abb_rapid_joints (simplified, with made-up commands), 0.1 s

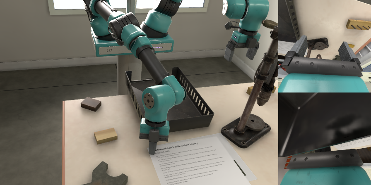R joints -8 84 32 -32 57 42, 901 -138 17, 24 -8 -97, 35 94 0, 0. L joints -3 37 91 -24 56 18, 674 293 227, 0 0 -100, 0 100 0, 94. Camera 1432 -367 660, -78 25 -58, 26 96 6
T_ROB_R: MoveAbsJ [-8.3,84.2,31.9,-31.7,57.1,42.1], v10, fine, tool0;
T_ROB_R: g_MoveTo 0.0;
T_ROB_L: MoveAbsJ [-3.5,37.3,90.7,-24.4,55.8,17.9], v10, fine, tool0;
T_ROB_L: g_MoveTo 94.0;

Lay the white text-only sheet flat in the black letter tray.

T_ROB_R: MoveAbsJ [-7.0,82.9,33.5,-29.4,58.1,39.0], v150, fine, tool0;
